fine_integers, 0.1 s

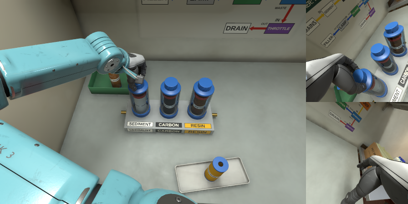R 460 -105 258, 0 0 -100, 100 0 0, 96, tips 15 -12 123, 21 106 124, 4 106 125. L 379 524 217, -1 0 -100, -98 -19 1, 38, tips 16 -21 124, 21 -74 125, 4 -73 125. Base. Camera 70 256 671, 48 32 -82, 53 -85 -2
46028,-10541,25805,-22207,-22213,4,9600,1501,-1200,12308,2122,10562,12425,403,10632,12533,37896,52374,21664,24136,-19999,-23,3762,1558,-2073,12439,2075,-7369,12535,382,-7302,12474,0,0,0

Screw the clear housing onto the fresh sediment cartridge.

46033,-10545,25796,-22206,-22218,13,9600,1500,-1198,12309,2123,10560,12426,403,10630,12534,37915,52443,21621,21227,-23062,-45,2231,1561,-3234,12182,2096,-6477,12339,408,-6979,12404,7,-13,2
